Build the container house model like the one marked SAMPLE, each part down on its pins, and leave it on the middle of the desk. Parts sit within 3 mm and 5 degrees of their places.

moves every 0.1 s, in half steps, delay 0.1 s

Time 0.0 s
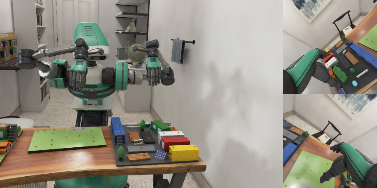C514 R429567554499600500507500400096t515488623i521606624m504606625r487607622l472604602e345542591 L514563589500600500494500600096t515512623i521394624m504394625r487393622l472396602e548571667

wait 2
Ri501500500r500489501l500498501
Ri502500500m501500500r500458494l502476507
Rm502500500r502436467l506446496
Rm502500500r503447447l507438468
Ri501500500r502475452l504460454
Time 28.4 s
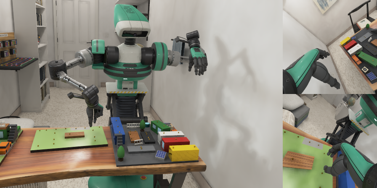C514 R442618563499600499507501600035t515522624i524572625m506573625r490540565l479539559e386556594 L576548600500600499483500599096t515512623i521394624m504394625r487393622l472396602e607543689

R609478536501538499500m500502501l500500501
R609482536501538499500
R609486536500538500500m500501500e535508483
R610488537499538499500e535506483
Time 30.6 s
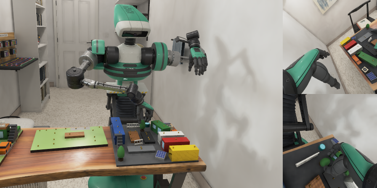C514 R509621586500600501576500565038t515521625i524573625m506573625r490540566l478539560e412564585 L576548600500600499483501599096t515512623i521394624m504394625r487393622l472396602e607543689

R494514500499498499500
R494518500
R497518500
R500514500
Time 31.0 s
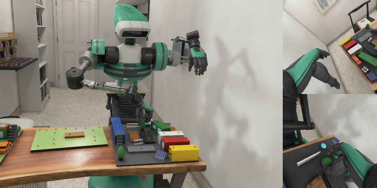C514 R508624586500600500575500566038t515521625i524573625m506573625r490540566l478539560e411565586 L576548600500600499483501599096t515512623i521394624m504394625r487393622l472396602e607543689

R500510500
hold
hold
hold
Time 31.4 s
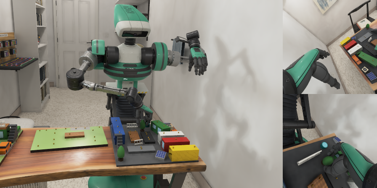C514 R508626586500600500575500566038t515521625i524573625m506573625r490540566l478539560e412566586 L576548600500600499483501599096t515512623i521394624m504394625r487393622l472396602e607543689

Rt500506500i500496500m500495500
hold
Rt500506500i500496500m500495500
Rt500505500i500496500m500495500
Rt500500499i500496500m500498500
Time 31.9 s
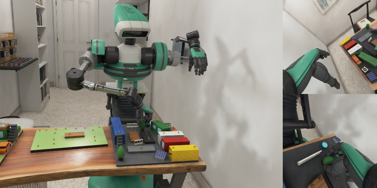C514 R508626586500600500575500566029t515526625i524569625m506569625r490540566l478539560e412566586 L576548600500600499483501599096t515512623i521394624m504394625r487393622l472396602e607543689

Rt500502499i499500500m500499500
Rt500508498i499499500m500498499r500500499
Rt501514497i499497499m500495498r500500497l501500497
Rt501516496i500493498m500493497
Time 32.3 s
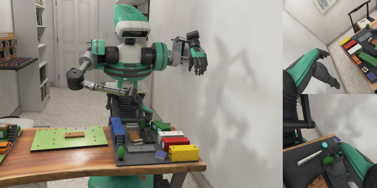C514 R508626586500600500575500566027t515527624i523569626m506568626r490540566l478539560e412566586 L576548600500600499483501599096t515512623i521394624m504394625r487393622l472396602e607543689

Rr500500497
R499492501m499492497r500500497l501500497
R497480500
R489466500500498500500r500500497
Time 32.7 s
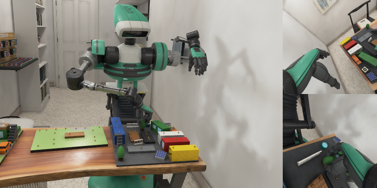C514 R508625586500600500575500566025t515528624i524568625m506568625r490540562l479539556e411566586 L576548600500600499483500599096t515512623i521394624m504394625r487393622l472396602e607543689

R475454501500496500500m500493498r500500497l500500498
R452448502500492500500
R428450501500488500500r500501497l500500498e439470509
R411454505500486500500e428468515
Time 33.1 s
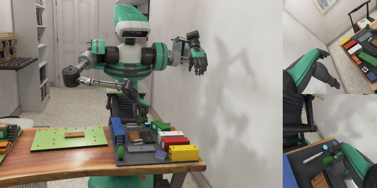C514 R501616586501600500572500569025t515528624i524568625m506567625r490540559l479539553e406563586 L576548600500600499483501599096t515512623i521394624m504394625r487393622l472396602e607543689

R404452503501484501500
R401456503501484501500r500501498l500501499
R400462505501484501500
R397478505501484501500
